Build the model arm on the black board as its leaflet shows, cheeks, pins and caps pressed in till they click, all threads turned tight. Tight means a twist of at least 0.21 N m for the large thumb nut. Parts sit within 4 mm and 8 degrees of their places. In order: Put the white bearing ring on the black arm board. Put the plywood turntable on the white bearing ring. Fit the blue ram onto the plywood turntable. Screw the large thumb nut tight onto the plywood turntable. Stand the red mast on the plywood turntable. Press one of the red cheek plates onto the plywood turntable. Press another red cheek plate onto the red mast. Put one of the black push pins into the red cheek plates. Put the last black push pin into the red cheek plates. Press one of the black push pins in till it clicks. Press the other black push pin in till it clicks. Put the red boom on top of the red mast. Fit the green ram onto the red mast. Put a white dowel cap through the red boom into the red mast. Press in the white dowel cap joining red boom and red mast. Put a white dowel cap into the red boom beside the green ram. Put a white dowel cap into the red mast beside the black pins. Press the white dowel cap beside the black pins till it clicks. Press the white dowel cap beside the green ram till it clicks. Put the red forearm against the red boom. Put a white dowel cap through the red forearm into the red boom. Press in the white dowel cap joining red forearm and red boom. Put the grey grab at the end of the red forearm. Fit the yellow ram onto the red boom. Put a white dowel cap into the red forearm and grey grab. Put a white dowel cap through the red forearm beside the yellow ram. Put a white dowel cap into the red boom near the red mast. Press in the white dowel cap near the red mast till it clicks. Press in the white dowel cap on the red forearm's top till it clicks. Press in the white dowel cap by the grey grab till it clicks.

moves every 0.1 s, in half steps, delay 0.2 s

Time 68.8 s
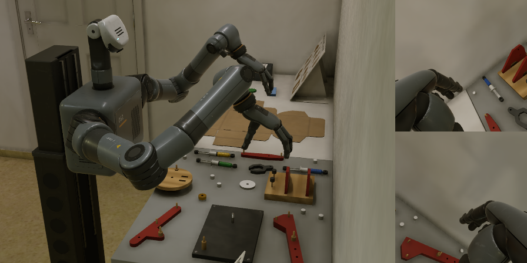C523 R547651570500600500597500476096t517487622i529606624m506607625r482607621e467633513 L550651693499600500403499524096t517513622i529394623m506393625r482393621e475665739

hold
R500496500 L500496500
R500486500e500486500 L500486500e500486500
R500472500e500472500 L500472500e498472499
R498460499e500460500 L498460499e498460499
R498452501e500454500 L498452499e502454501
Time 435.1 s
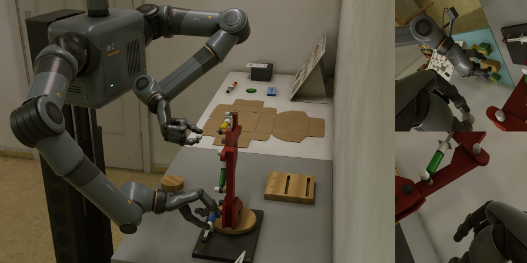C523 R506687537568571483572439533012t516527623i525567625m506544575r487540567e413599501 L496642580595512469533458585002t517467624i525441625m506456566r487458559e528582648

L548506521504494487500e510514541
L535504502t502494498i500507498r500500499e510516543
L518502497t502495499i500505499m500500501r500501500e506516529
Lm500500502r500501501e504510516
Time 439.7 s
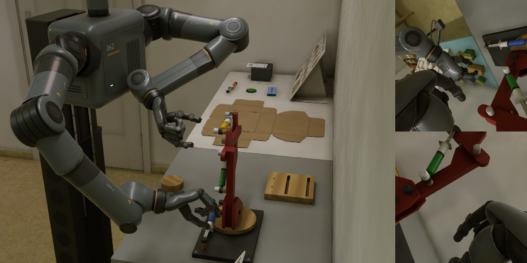C523 R506687538568571483572439533012t516527623i525567625m506544575r487540567e413599501 L492641574594524475534439572043t516494624i527413625m506456575r487460566e528588646

L509478436534508552500
L522478463529510555500
L535478488525514556500
L544480505521520555500
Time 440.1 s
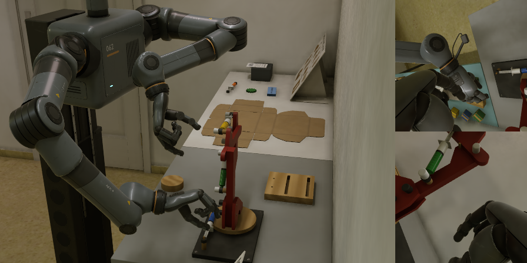C523 R506687537568571483572439533012t516527623i525567625m506544575r487540567e413599501 L492638559580558482557438554044t516495624i527412625m506456575r487460566e527586644

L552484527517524553500
L559486545515528553500
L564488564510534549500
L564492576505540545500
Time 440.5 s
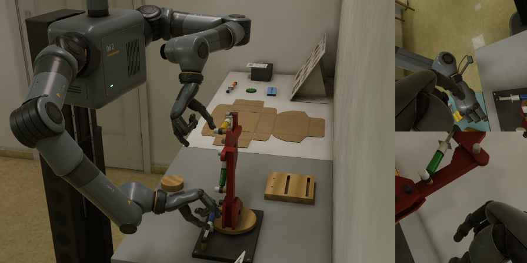C523 R506687537568571483572439533012t516527623i525567625m506544575r487540567e413599501 L502634563542589482588465532044t516495624i527412625m506456575r487460566e531587661

L561500581502544542500
L556506578498544539500
L542510559497538530500
L527512540498528520500
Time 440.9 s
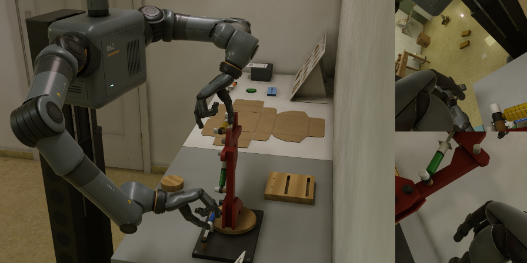C523 R506687538568571483572439533012t516527623i525567625m506544575r487540567e413599501 L513633579504596473600496500044t516495624i527412625m506456575r487460566e531593675

L516510524501516511500
L507508511503508505500
hold
hold
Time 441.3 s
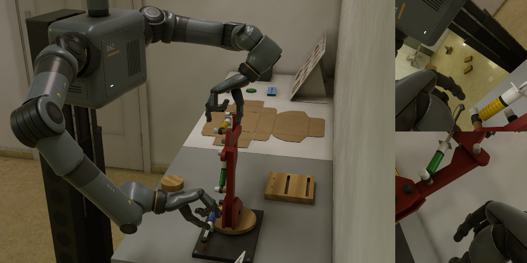C523 R506687537568571483572439533012t516527623i525567625m506544575r487540567e413599501 L517634585490595471599507487044t516495624i527412625m506456575r487460566e531596677

hold
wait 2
L499518496t500496500i499505500
L497536489
L497536491i499505500
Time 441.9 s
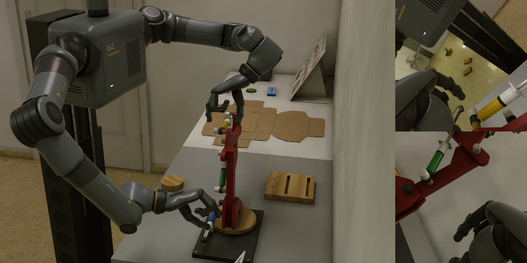C523 R506687537568571483572439533012t516527623i525567625m506544575r487540567e413599501 L517635585489595472599507486044t516495624i527412625m506456575r487460566e531597676

L498524493500498500500t500497500i499505500
Li499505500
L500502500t500498500i499505500
Lt500497500i499505500
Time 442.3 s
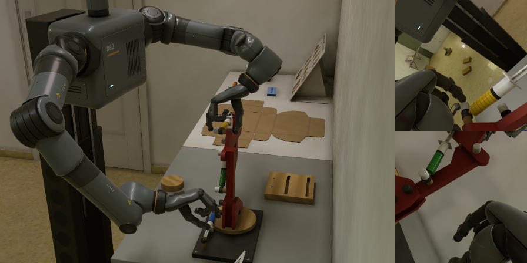C523 R506687537568571483572439533012t516527623i525567625m506544575r487540567e413599501 L516642583489596472599507486036t516491624i527419625m506456575r487460566e530600675

Lt500497500i500501500
L500500500t500497500i500499500
Lt500496500
Lt500496500
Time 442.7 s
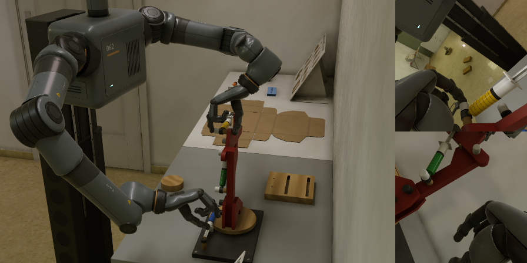C523 R506687537568571483572439533012t516527623i525567625m506544575r487540567e413599501 L516642583489596472599507486032t517487624i526422625m506456575r487460566e530600675

Lt500496500
Lt501498500i500504500
Lt501490499i499513498m500500498r500500498
Lt501479496i498523495m500500497r500500497
Lt502472493i498528492m500500497r500500497
Lt503472493m500500497r500500497
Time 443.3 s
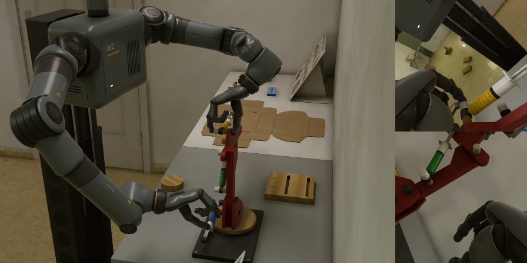C523 R506687537568571483572439533012t516527623i525567625m506544575r487540567e413599501 L516642583489596472599507487029t517485624i526422625m506456574r487460566e530600675

Lt504470493i498528492m500500497r500500497
Lm500500497r500500497
Lm500500497r500500497
Lt505464489i497534488m500500497r500500497
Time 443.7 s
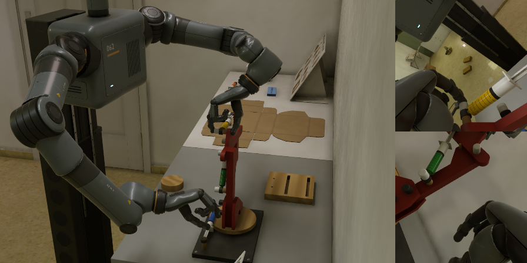C523 R506687537568571483572439533012t516527623i525567625m506544575r487540567e413599501 L516642583489596472599507487026t516483624i526425625m506456570r487459561e530600675

L500502500t505463488i497536487m500500497r500499497
Lt505462488m500500497
L498500501m500500497r500499499
Lt506463488m500499498r500499499
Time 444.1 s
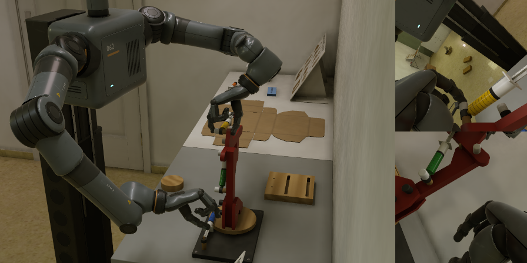C523 R506687537568571483572439533012t516527623i525567625m506544575r487540567e413599501 L516642583490595472599507487025t515482623i526425625m506456566r487459558e530600675

Lr500499499
hold
hold
hold
hold
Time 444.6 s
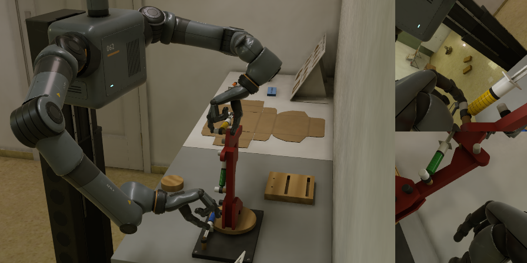C523 R506687537568571483572439533012t516527623i525567625m506544575r487540567e413599501 L516642583490596472599507487026t515482623i526424625m506455564r486457556e530600675

Lt506463488
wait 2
Lt504475494i498525493
Lt501494499i500506499
Lt500501500i500499500
L500500500t500501500i500499500
Lt500501500i500498500
Lt500502500i500498500
Lt500508500i500494500m500501503r500501502
Lt501508500i501492500m500501507r500501505
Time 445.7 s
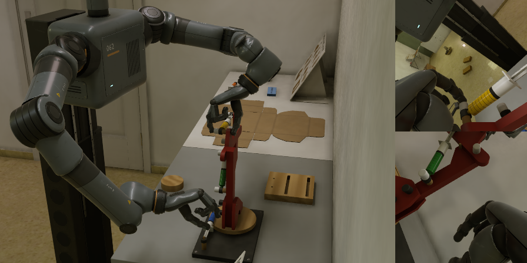C523 R506687537568571483572439533012t516527623i525567625m506544575r487540567e413599501 L516642583489596472599507487030t515485623i526421625m506455564r486457556e530600675

Lt501505500i500495500m500502507r500500506
Li500499500m500500506r500501506
Lm500500505r500501505
Lt501499500r500501504
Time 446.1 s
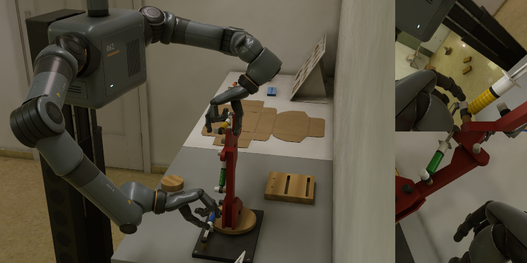C523 R506687537568571483572439533012t516527623i525567625m506544575r487540567e413599501 L516642583489596472599507486040t516492624i527415625m506457570r487458562e530600675

Li500501500
hold
hold
L502476507t500497500i500503500e503486505
L505452516498500501500t500496500i500505500e504476514
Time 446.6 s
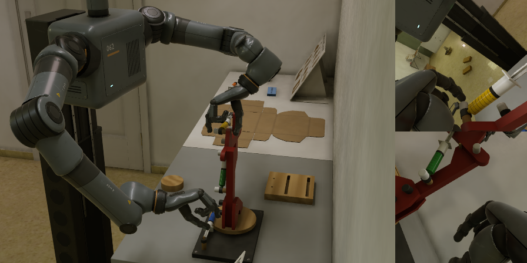C523 R506687537568571483572439533012t516527623i525567625m506544575r487540567e413599501 L516642583489596472599507486039t517491623i527416625m506456574r487459566e530600675

L508436536492498506500t501484499i499516498m500500498r500500498e501472544
L509432559484496510500t500499500i500502500m500500501r500500501e494480575
L520454590478494510500i500496500m500500501r500500501
L530488614476494509500i501492501
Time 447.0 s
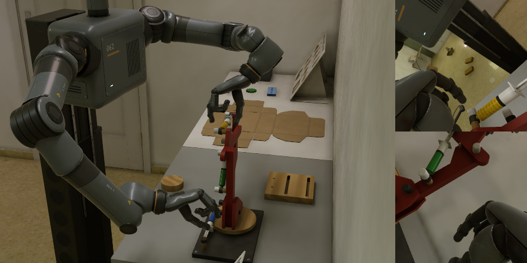C523 R506687537568571483572439533012t516527623i525567625m506544575r487540567e413599501 L517633586488595470599508487030t517486623i526423625m506456574r487459566e530595680

L534514621481498507500
L532532612488504505500e455488593
Re506496500 L522544584493506504500e464492562
L513546554
